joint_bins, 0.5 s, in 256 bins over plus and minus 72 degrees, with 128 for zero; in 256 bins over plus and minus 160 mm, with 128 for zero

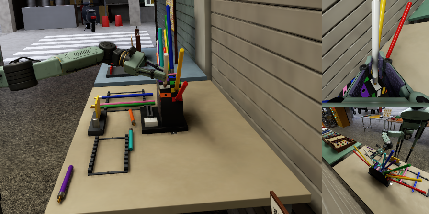R joints 59 98 -85 103 -150 72 117, 931 -153 1040, 86 -40 -32, -51 -66 -56, 15. Torso joints 620. Base. Camera 807 -1559 1351, 7 95 -30, 99 -9 -4

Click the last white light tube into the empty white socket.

127 127 128 128 128 128 128 0 128 128 128 128
